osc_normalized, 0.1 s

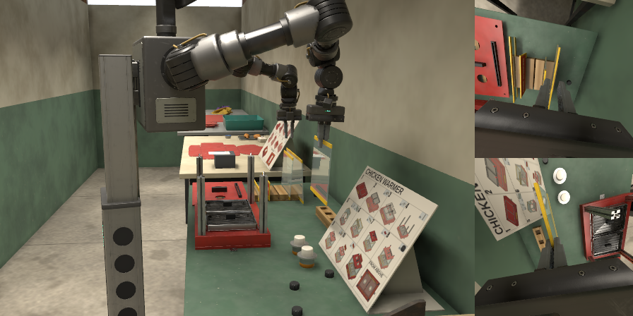R 501 -214 336, -5 1 -100, -97 22 5, 3. L 673 421 264, 3 -1 -100, 96 -27 3, 16. Base. Camera -171 -1440 566, 30 93 -20, 95 -30 0

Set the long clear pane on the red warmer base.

[-0.013, 0.000, 0.006, 0.000, 0.000, 0.179, 1.00, 0.011, 0.011, -0.041, 0.003, -0.003, 0.038, 0.71, 0.000, 0.000, 0.000]
